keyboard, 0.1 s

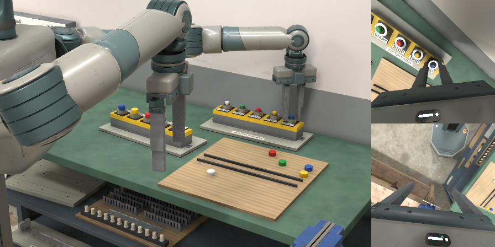R -34 509 1100, 0 100 0, 25 0 97, 128. L 338 739 1853, 0 100 0, 98 1 20, 32. Base. Camera 820, 0 38 92, 100 0 0

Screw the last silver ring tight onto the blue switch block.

L> z10
